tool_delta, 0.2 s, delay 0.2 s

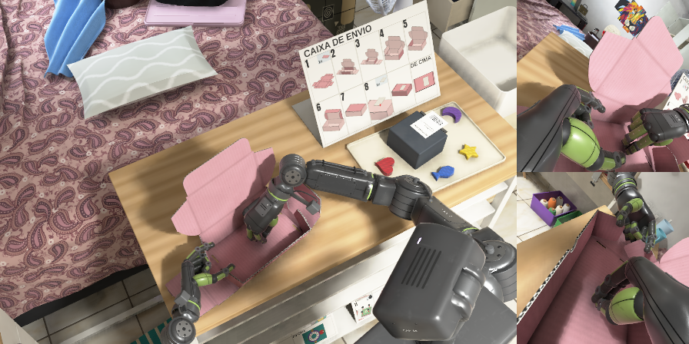R -60 1331 740, -5 100 -1, -78 -5 -62, 0, tips 14 45 122, 23 47 124, 6 48 124, -11 43 56, -22 42 51. L -167 1278 658, 75 20 63, 65 -3 -76, 45, tips 20 -4 125, 18 -85 127, 6 -43 71, -10 -41 64, -21 -39 58. Base. Camera 1347, -4 81 58, 100 5 0

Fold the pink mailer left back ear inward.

R505498518502502500500t506530482i496485492m499485490r500500500l500500500 L490502502499500495467t496479499i498516499m500500497r500500498l500499498 B500500500
